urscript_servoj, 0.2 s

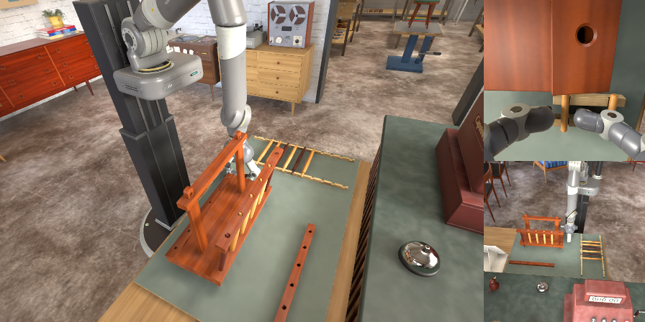R joints 3 55 1 127 25 -2 148, 427 -9 827, 0 0 -100, -99 -10 0, 19, tips 0 -22 158, 30 119 162, 0 20 160, -30 123 159. Torso joints 921. Base. Camera 856 -586 1500, -45 63 -64, 83 55 -5
servoj([0.0440, 0.9553, 0.0178, 2.2159, 0.4444, -0.0395, 2.5792])
rq_move(223)
set_thumb([0.000, -0.022, 0.158])
set_index([0.030, 0.119, 0.162])
set_middle([0.000, 0.020, 0.160])
set_ring([-0.030, 0.123, 0.159])
set_torso([0.921])
set_base([0.000, 0.000, 0.0000])

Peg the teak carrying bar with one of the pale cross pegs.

servoj([0.0483, 0.9604, 0.0214, 2.2148, 0.4458, -0.0463, 2.5794])
set_index([0.030, 0.122, 0.159])
set_ring([-0.030, 0.124, 0.157])
set_base([0.000, 0.000, 0.0004])
